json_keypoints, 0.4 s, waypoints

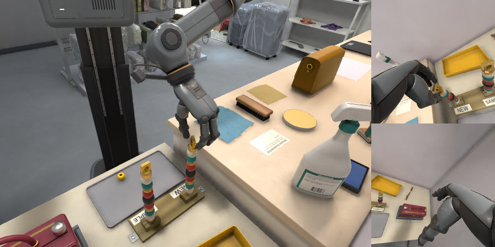R 549 -130 551, 0 0 -100, 100 0 0, 96, tips 17 -13 122, 29 106 123, 6 107 125, -18 107 121. L 582 231 243, -1 -1 -100, -80 -60 1, 28, tips 17 -25 123, 26 -69 125, 6 -69 124, -13 -40 66. Base. Camera 977 97 606, -76 22 -61, 24 97 4
{"right": {"points": [549.4, -130.0, 671.3, 491.3, -130.0, 551.4, 607.3, -129.9, 551.2], "thumb": [16.8, -12.7, 121.9], "index": [29.1, 106.0, 123.5], "middle": [5.6, 107.0, 124.6], "ring": [-18.0, 106.8, 121.1]}, "left": {"points": [582.6, 232.3, 363.3, 562.8, 217.0, 243.5, 600.8, 245.8, 243.1], "thumb": [16.6, -24.7, 123.1], "index": [25.5, -68.9, 124.7], "middle": [5.6, -69.0, 124.4], "ring": [-13.1, -40.2, 66.2]}, "base": [0.0, 0.0, 0.000]}

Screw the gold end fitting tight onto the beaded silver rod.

{"right": {"points": [549.3, -130.0, 670.8, 491.2, -130.0, 550.9, 607.2, -129.9, 550.8]}, "left": {"points": [582.2, 231.0, 363.2, 574.1, 208.2, 243.3, 588.2, 253.9, 243.1], "thumb": [16.7, -24.7, 123.1], "index": [25.6, -68.9, 124.7], "middle": [5.6, -68.5, 124.3], "ring": [-13.3, -40.2, 66.3]}}
